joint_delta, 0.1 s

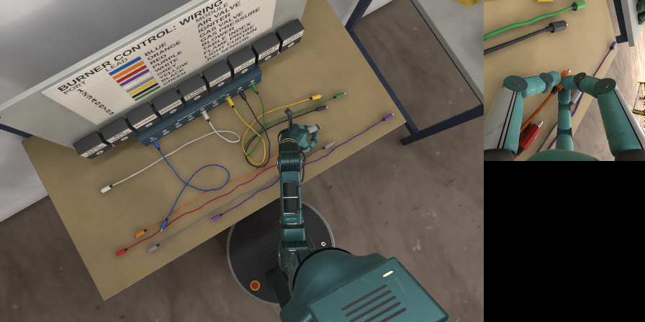R joints 28 -6 108 -6 -59 107, 369 -280 41, -1 -78 -63, -86 -31 41, 6, tips 0 -15 151, 4 2 147, -13 7 151. Torso joints 726. Base. Camera 269 62 1281, 11 -6 -99, -51 -86 0

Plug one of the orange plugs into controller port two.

R428508594446357553494t500506498i501500501m508495496
